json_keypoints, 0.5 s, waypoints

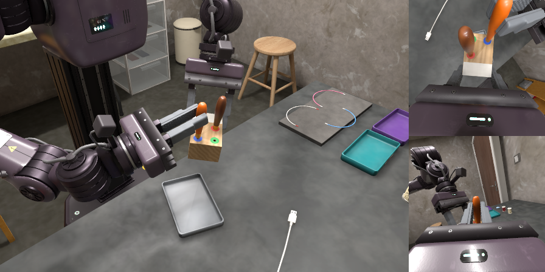R 567 -137 232, 32 92 23, 94 -29 -16, 16. L 527 -66 166, 16 -38 -91, -75 -64 13, 60. Camera 890 -474 551, -53 58 -61, 74 67 0
{"right": {"points": [528.5, -246.9, 204.9, 549.9, -131.3, 234.9, 584.2, -141.8, 229.0]}, "left": {"points": [507.8, -20.5, 275.4, 497.1, -91.2, 171.1, 557.2, -40.0, 160.7]}}

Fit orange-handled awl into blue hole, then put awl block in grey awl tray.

{"right": {"points": [528.0, -246.8, 198.3, 541.7, -128.9, 229.6, 591.1, -143.9, 221.0]}, "left": {"points": [507.6, -20.3, 276.0, 501.0, -88.1, 171.2, 553.5, -43.2, 162.1]}}
